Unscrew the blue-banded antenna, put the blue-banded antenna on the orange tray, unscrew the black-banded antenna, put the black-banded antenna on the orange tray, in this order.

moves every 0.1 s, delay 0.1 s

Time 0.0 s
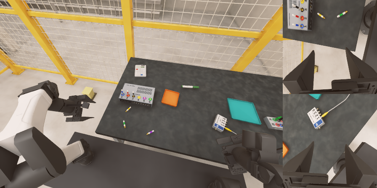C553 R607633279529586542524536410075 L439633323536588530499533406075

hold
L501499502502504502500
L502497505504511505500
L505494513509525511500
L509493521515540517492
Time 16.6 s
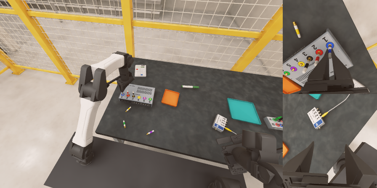C553 R607633279529586542524536410075 L466657373499600500413499550007

L502501499500438500500
L502502499500437500500
L502502499500437500500
L502501499500437499500
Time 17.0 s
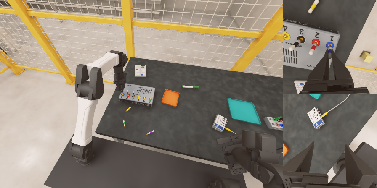C553 R607633279529586542524536410075 L467656373499600500403499477007

L503499499500438499500
L502497499500437500500
L502496500500437499500
L502494500501442499500
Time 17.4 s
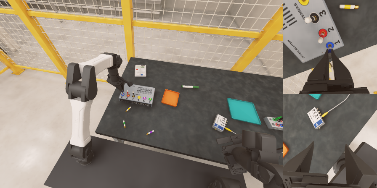C553 R607633279529586542524536410075 L467657373498600500455499411007

L501492500501449499500
L499492500501466499500
hold
hold
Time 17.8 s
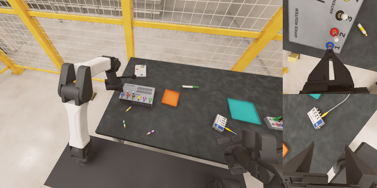C553 R607633279529586542524536410075 L468657373498600500522500402007

hold
L501492499500500499520
hold
hold
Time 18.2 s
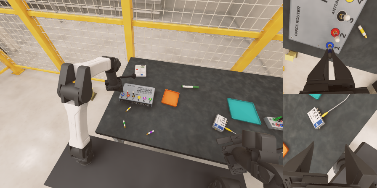C553 R607633279529586542523536410075 L467656373499600499523499403020

hold
L500494500501512499500
L501493500501535499500
L501495501501554499500
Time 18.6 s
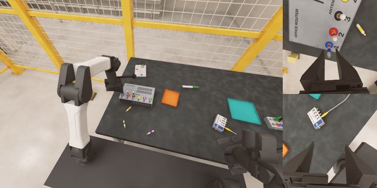C553 R607633279529586542524536410075 L468655373499600499511500401027

L500500500499561500500
L498503498498562501500
L496503498498562501500
L497502499499563500500
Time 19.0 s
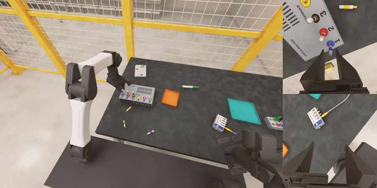C553 R607633279529586542524536410075 L467654373499600500426499432027

L499501499499563500500
L500502500499563500500
L499502500499563500500
L498503500499562500500
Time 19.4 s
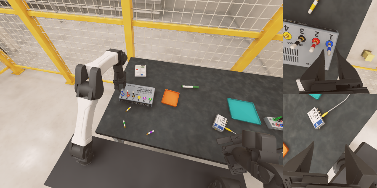C553 R607633279529586542524536410075 L467654373499600500400499502027

L498502501500563500500
L499503501499563500500
L499503500499563500500
L500501501500562500500
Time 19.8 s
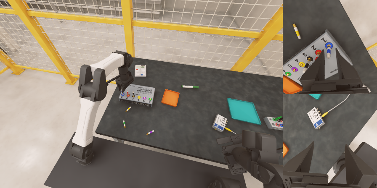C553 R607633279529586542524536410075 L466656373499600499446500584027

L501498501500563499500
L502498502500563499500
L501499502500562500500
L501499501500560500500
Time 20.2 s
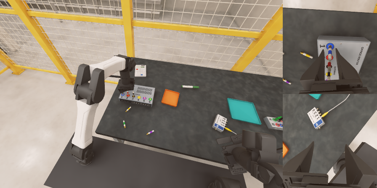C553 R607633279529586542523536410075 L466656373499600500528501596027

L501499500500557500500
L502499499500543500473
L502499499500522500500
hold
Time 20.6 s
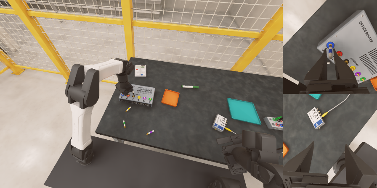C553 R607633279529586542524536410075 L466656374499600500576501565008

L499498500500501500500
L499499500500488500500
L499499500501465500500
L497499501501445500500
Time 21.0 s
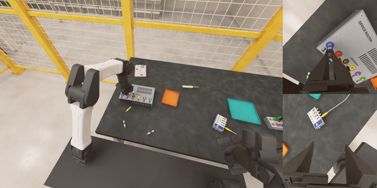C553 R607633279529586542523536410075 L467657373499600500564501577007

L497500500501437500500
L499500499501437501500
L499500499500437501500
L500500499500437500500
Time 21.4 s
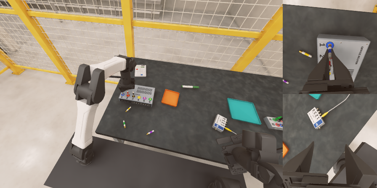C553 R607633279529586542523536410075 L466656373499600500494500600007

L500500499500437500500
L501500499500438500500
L501500499500438500500
L502500499500438500500
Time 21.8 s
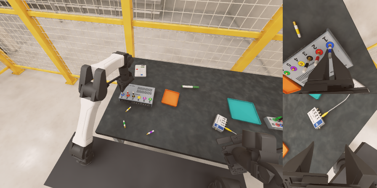C553 R607633279529586542524536410075 L466656373500600500420500560007

L502500499500436500500
L502500500500437500500
L503500499500438500500
L503500499500438500500
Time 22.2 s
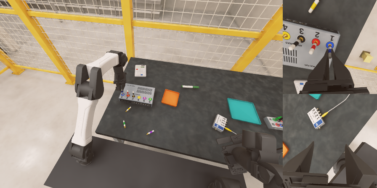C553 R607633279529586542524536410075 L467656373499600500403499477007

L503499499500438499500
L503497500500437499500
L502495500501437499500
L502493500501439499500
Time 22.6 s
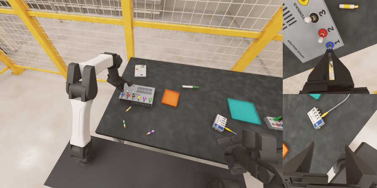C553 R607633279529586542523536410075 L467656373498600500464499407007

L502491501501442499500
L500490501501457499500
L500490501501477499500
hold
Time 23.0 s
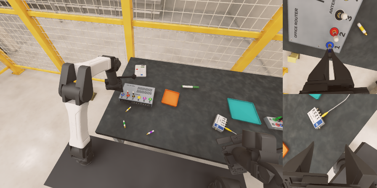C553 R607633279529586542524536410075 L468656373498600499520499402007

L500490501
hold
L502490501502500499520
hold
L500490501
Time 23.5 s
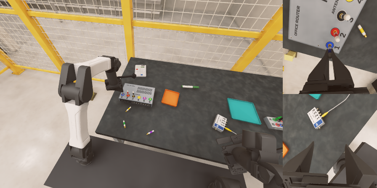C553 R607633279529586542524536410075 L468657373498600498522499403007

hold
L502493500501513499500
L502496499500535499500
L501498499500553499500
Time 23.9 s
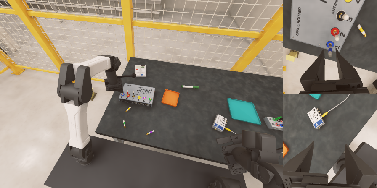C553 R607633279529586542524536410075 L468654373499600500511500401027

L499501498499561500500
L498502497498562500500
L497502498498562500500
L498502499499562500500
